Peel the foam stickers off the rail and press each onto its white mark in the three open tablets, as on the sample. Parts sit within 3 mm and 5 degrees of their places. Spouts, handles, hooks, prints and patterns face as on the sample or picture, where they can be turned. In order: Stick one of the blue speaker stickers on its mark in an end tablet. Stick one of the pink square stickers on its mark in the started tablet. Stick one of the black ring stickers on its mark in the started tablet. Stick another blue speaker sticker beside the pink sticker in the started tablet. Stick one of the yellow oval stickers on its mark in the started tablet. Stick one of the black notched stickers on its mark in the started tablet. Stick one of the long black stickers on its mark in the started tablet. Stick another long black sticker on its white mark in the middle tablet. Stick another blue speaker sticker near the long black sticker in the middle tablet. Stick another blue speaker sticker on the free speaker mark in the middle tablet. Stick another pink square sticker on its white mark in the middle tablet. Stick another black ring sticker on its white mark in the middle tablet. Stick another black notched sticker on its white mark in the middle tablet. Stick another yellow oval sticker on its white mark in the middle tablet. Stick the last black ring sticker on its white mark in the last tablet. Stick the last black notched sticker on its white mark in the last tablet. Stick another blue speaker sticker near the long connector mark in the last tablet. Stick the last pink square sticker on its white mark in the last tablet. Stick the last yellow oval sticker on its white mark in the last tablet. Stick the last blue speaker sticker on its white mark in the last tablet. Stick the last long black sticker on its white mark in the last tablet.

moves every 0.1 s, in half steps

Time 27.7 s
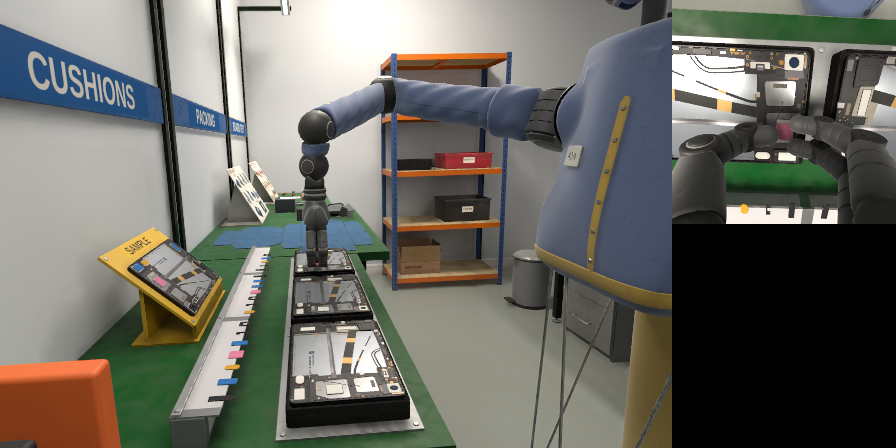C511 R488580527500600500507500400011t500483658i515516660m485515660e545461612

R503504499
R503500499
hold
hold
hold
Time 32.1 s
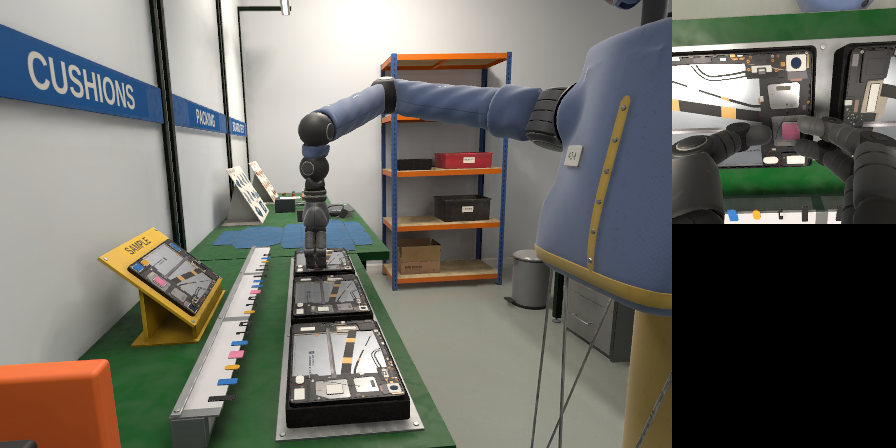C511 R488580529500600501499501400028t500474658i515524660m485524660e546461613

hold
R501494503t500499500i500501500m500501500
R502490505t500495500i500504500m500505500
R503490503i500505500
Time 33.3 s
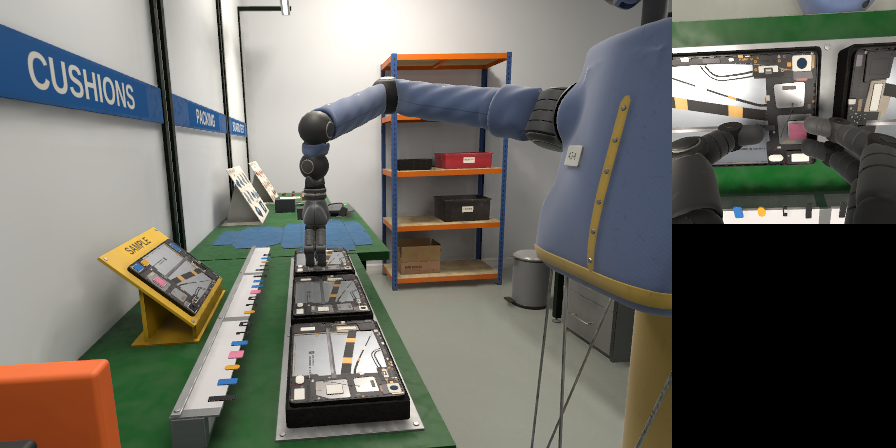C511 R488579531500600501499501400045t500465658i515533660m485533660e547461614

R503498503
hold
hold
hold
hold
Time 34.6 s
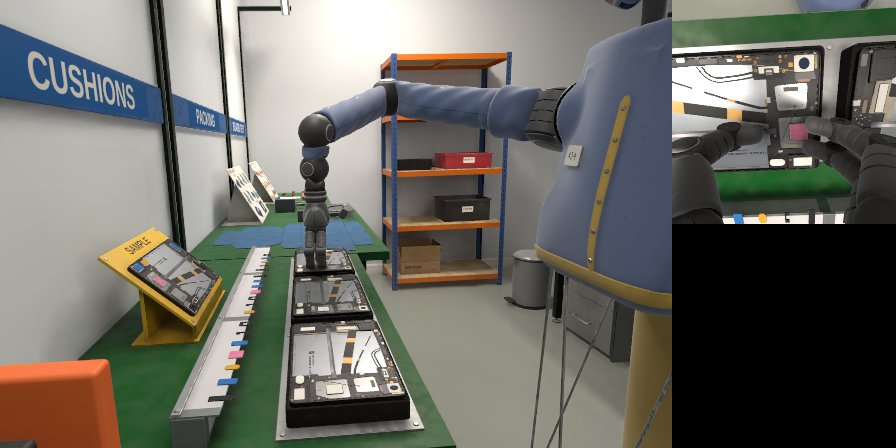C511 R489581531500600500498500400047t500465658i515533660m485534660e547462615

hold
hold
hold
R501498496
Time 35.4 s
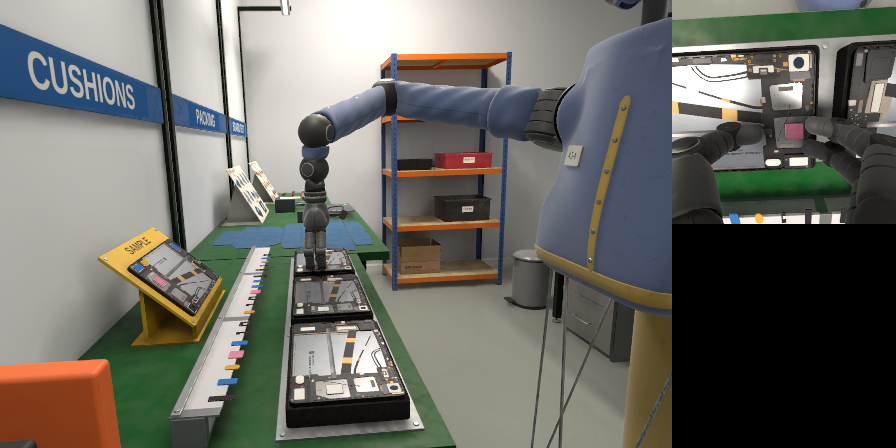C511 R488581529500600500498500400047t500464658i515534660m485533660e546462614

R503492493
R501490496
R501488498
Re502494501
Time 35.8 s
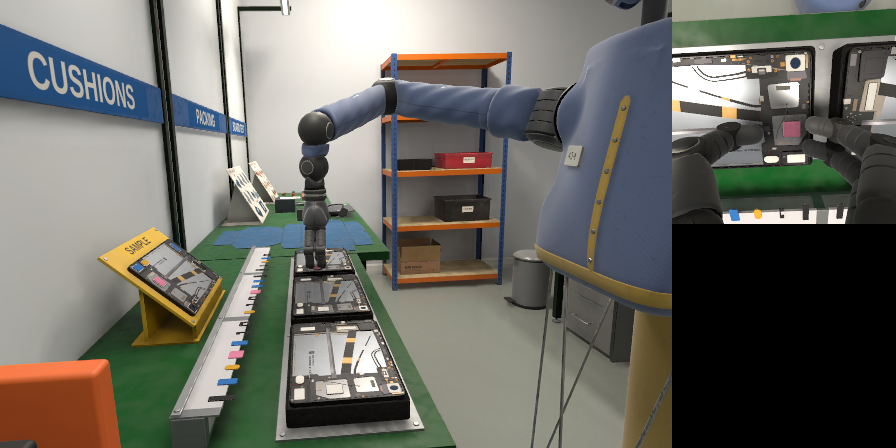C511 R488580529500600500498500400047t500464658i515534660m485533660e546462614

hold
hold
hold
Rt500503500i500496500m500496500
R500498496t500504500i500495500m500495500
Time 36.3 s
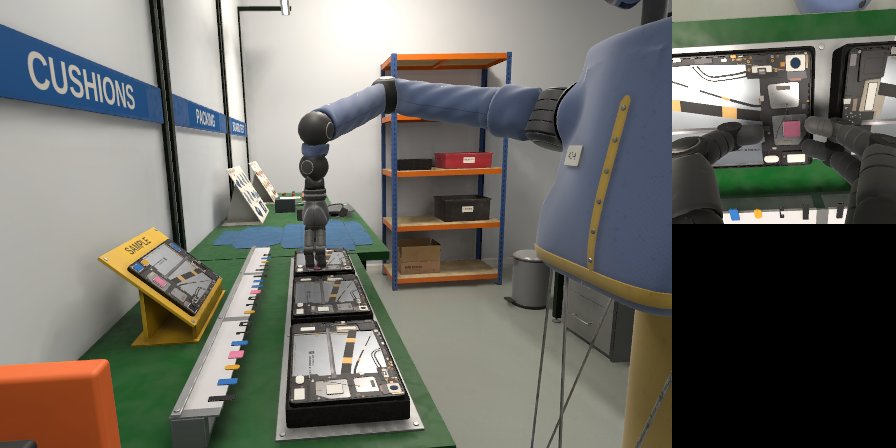C511 R488580529500600500498500400044t500466658i515532660m485532660e546461613

Rm500495500
R502498494t500506500i500495500m500495500
R502496494i500495500m500495500
R500496494i500495500m500495500
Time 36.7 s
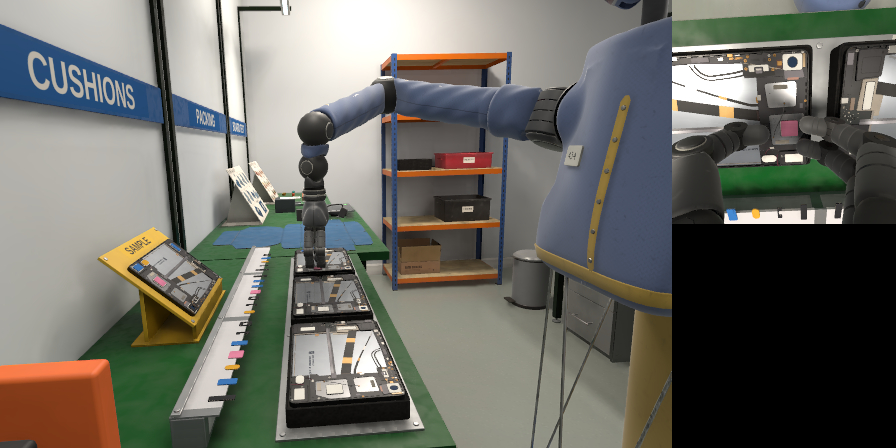C511 R488580528500600500498500400032t500472658i515526660m485525660e545461613

R501496492t500503500i500495500m500495500
R503498493i500495500m500495500
R502498494t500503500i500495500m500495500
R502496494t500504500i500495500m500495500
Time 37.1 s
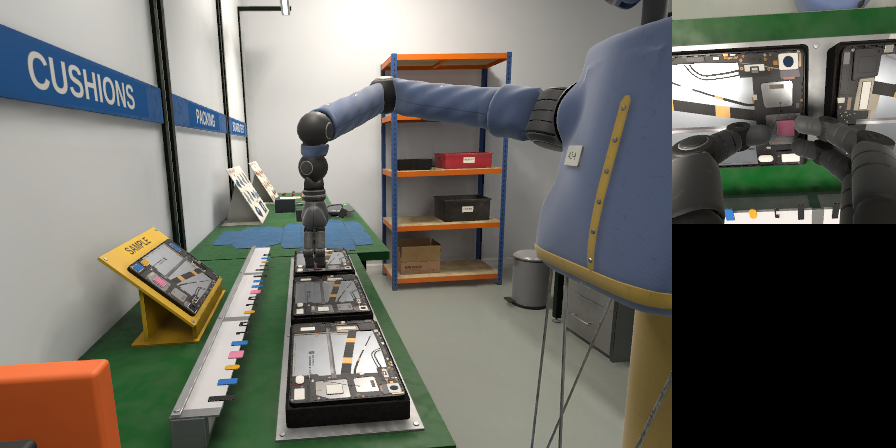C511 R488580527500600500498500400023t500475658i515520660m485519660e545461612

Rt500504500i500495500m500495500
Rt500504500i500495500m500495500
R501498498t500504500i500495500m500495500
Rt500504500i500495500m500495500
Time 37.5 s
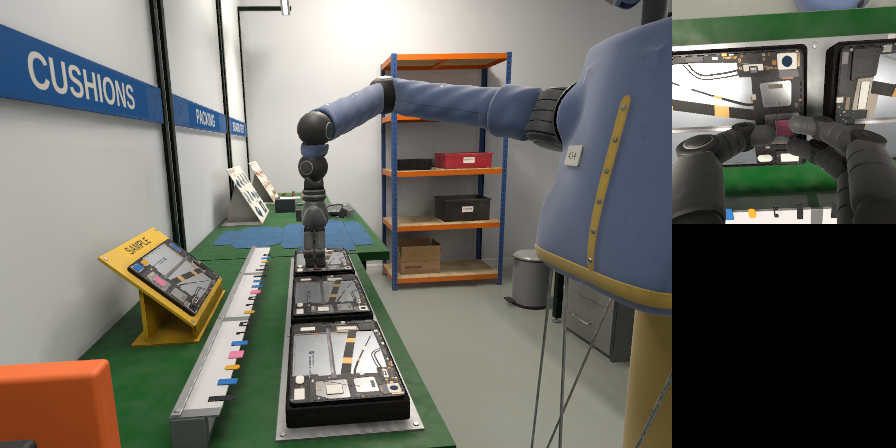C511 R488580526500600500498500400012t500480659i515514660m485514660e544461612

Rt500504500i500495500m500495500
R503498499t500505500i500495500m500495500
R503500499t500505500i500495500m500495500
R503502497t500505500i500496500
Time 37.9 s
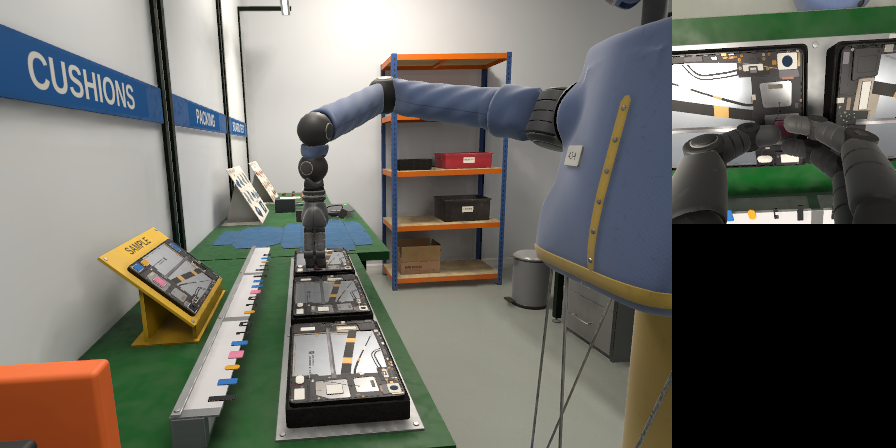C511 R488580526500600500498500400000t500485659i515508660m485508660e544461612

R503504497t500505500
R501508498t500505500
R501514498t500500499
R501518498t500501499i500498499m500498499
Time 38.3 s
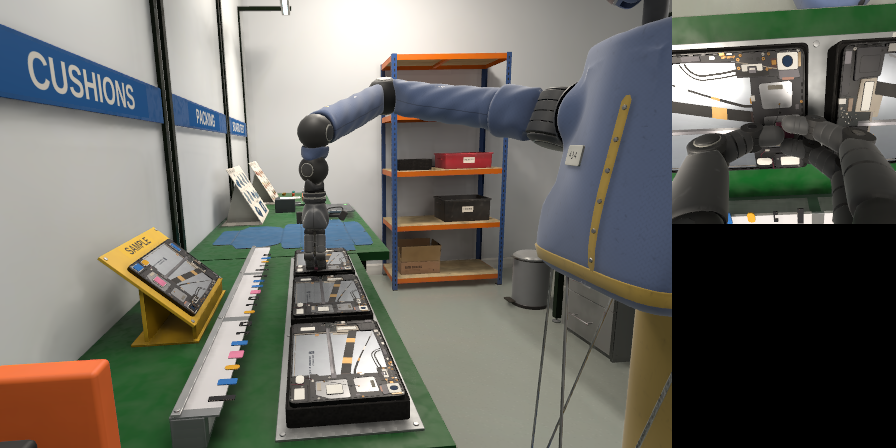C511 R488581526500600500498500400000t500488657i515506659m485506659e544462612

R503506499t500503499i500497499m500496499
R503490499500502500500t500504499
R503486499m500498499
Rt500503499i500498499
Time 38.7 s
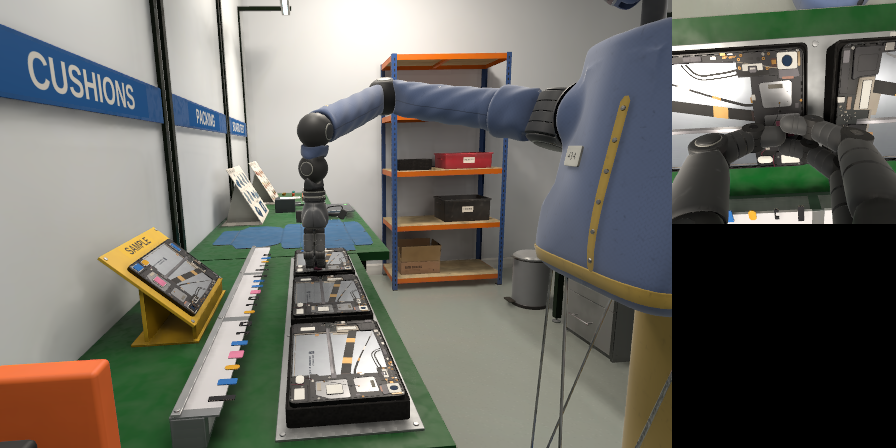C511 R488580526500600500497500400000t500490657i515505659m485504659e545462612

R503494503
R503498510
R502508507
R502514501e498504499
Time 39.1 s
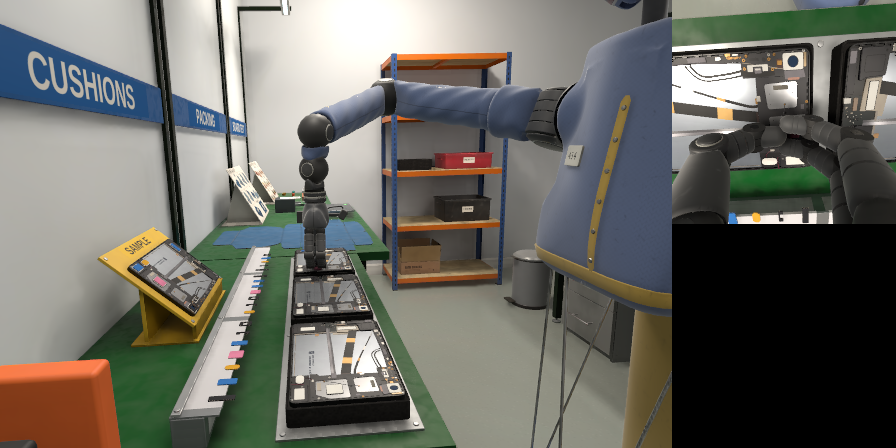C511 R488582528500600500497500400000t500491657i515504658m485504658e545462613

R501500498
R503488499t500501500i500499501m500500501
R503486499t500502499i500498500m500498500
R501490496
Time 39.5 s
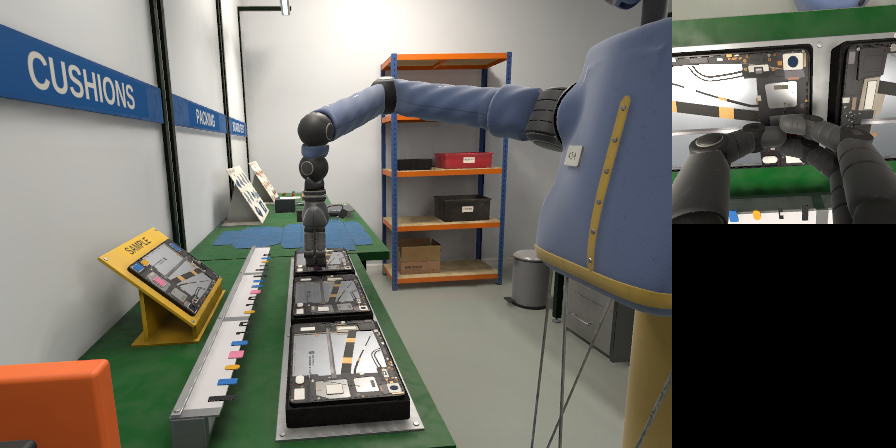C511 R488580528500600500497500400000t500491657i515504659m485504659e546461613

R502496484m500498499
R502500473i500499499
R501508481m500499499
R501514492
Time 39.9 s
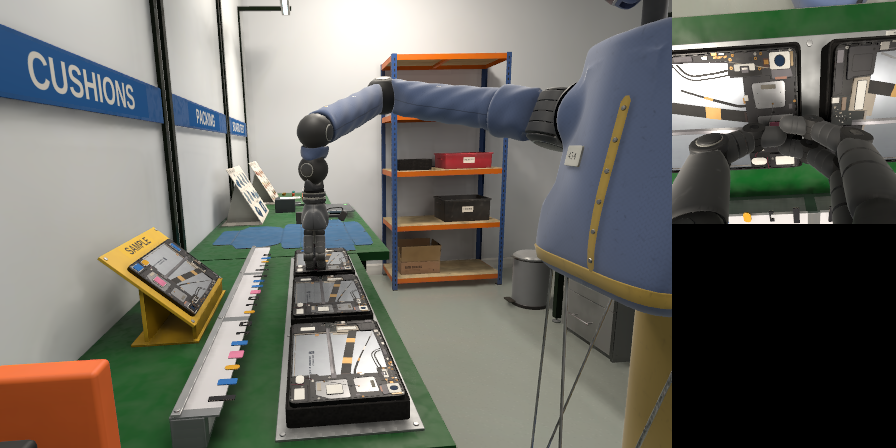C511 R488581524500600500497500400000t500491657i515504658m485504659e543461611

R503510499t500500501i500501501m500501501
Rt500501500i500500501m500500501
Rt500502500i500499500m500499500
hold
R503504499
R503494499t500499501i500503501m500503501
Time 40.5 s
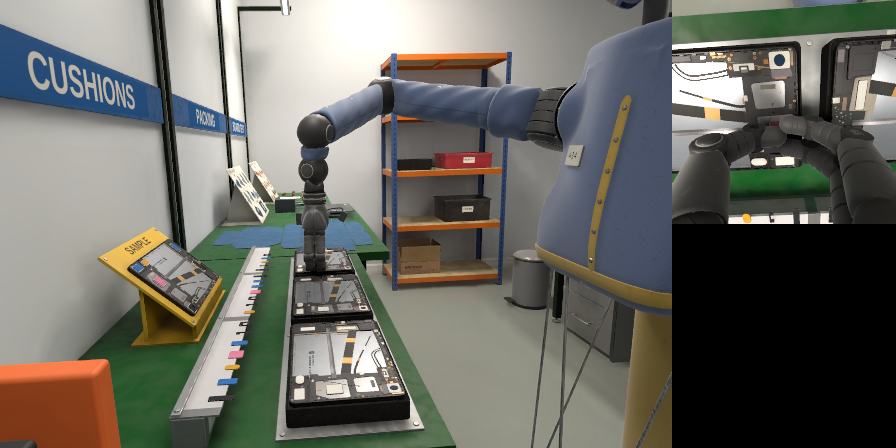C511 R488582524500600500497500400000t500491656i515504658m485504658e543462610

R503482499500498500500t500492502i500510502m500510502
R497478501500490500500t500488502i500515502m500515501
R493478506500478500500e506488502
R484484513500456500500t500494500e506488502
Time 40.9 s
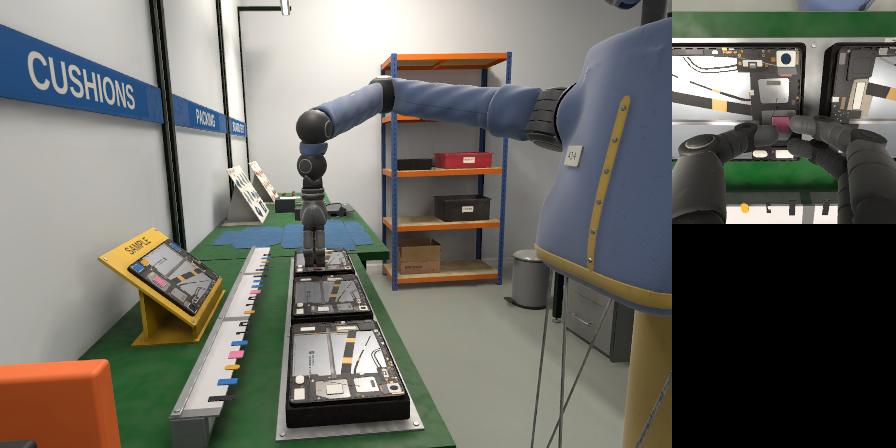C511 R487578525500600500506500400014t500481659i515517660m485517660e544460611

R477486519501438503500e506490502
R471488523501426503500t500499500e506492502
R468488526500420500500e507492505
R470490527500420500500e504494501
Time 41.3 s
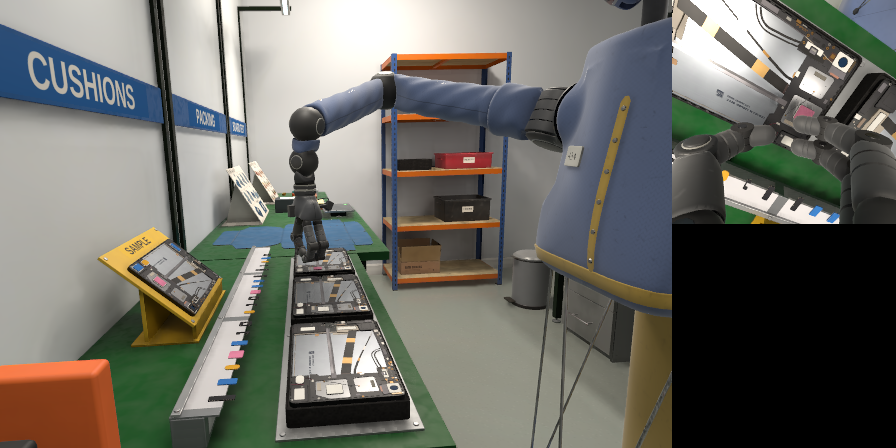C511 R481576531500600499557499418019t500478659i515520660m485520660e545457611

R468490526499420502500e503490499
R468492526499418502500
R468492526501418503500
R470494527501420503500
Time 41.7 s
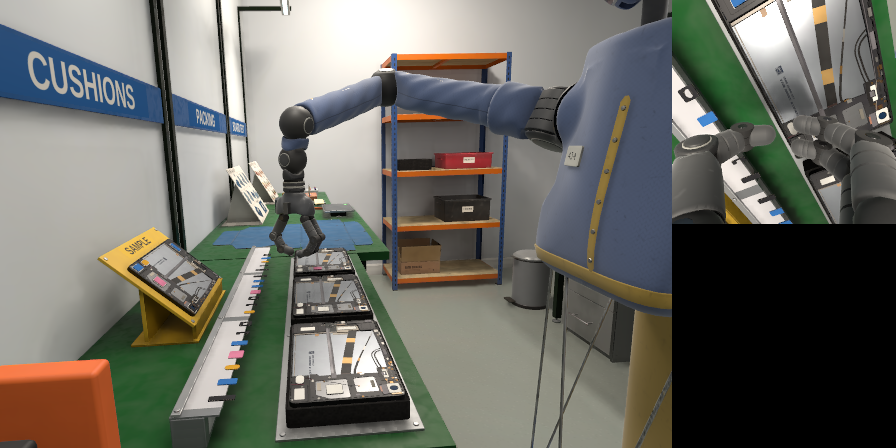C511 R473575537500600499594500467019t500478659i515520660m485520660e546455611

R468494526499420502500e497488492
R468492526500418500500
R468492526500418500500
R468496526499420502500
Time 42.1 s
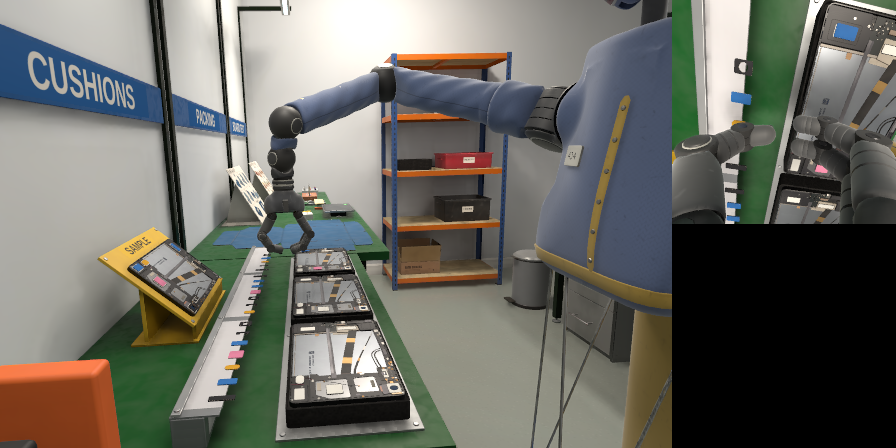C511 R465574543501600498596499529019t500478659i515520660m485520660e545451609

R468496526499418502500e491486486
R468496526501416503500e487478478
R468494526502416501500
R467496528500416500500
